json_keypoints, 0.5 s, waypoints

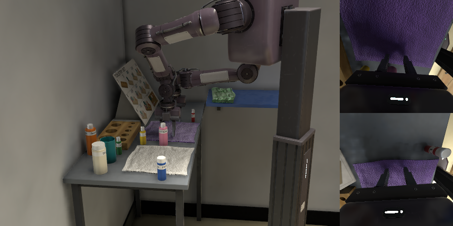R 517 -77 31, 0 0 -100, -89 -46 0, 41. L 432 96 31, 0 0 -100, -88 -47 0, 40. Base. Camera -556 1415 688, 56 -76 -32, -81 -59 -2
{"right": {"points": [517.4, -77.7, 150.9, 544.0, -63.4, 30.9, 490.3, -91.5, 31.0]}, "left": {"points": [431.5, 95.4, 150.8, 405.2, 81.5, 30.7, 458.2, 109.5, 30.8]}, "base": [0.0, 0.0, 0.000]}

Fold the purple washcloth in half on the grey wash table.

{"right": {"points": [516.1, -77.7, 147.0, 543.0, -63.3, 27.0, 489.3, -91.4, 26.9]}, "left": {"points": [431.1, 96.2, 146.7, 404.6, 82.3, 26.7, 457.7, 110.2, 26.8]}}
